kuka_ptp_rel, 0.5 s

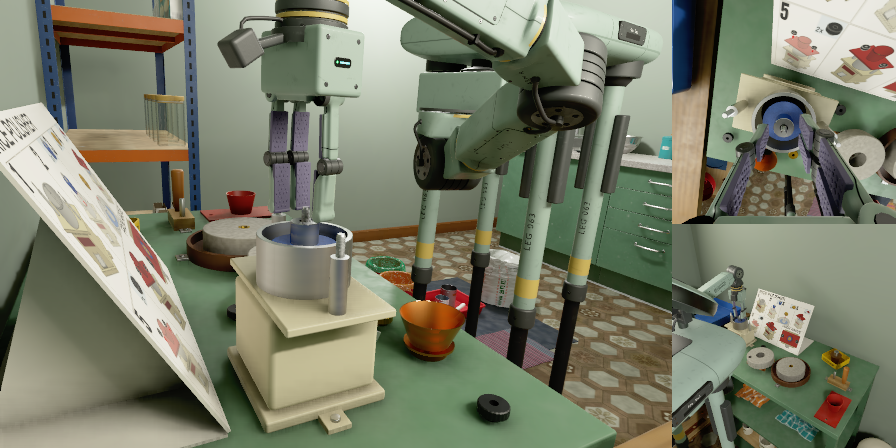R joints -67 112 76 76 71 108 -20, 726 235 1046, 0 0 -100, 9 -100 0, 38. Torso joints 608. Base. Camera 965 590 1135, -60 -76 -26, -79 61 5

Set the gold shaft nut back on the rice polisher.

PTP_REL {A1 -7.29, A2 0.75, A3 -3.95, A4 10.76, A5 -3.82, A6 -0.30, A7 -7.26}
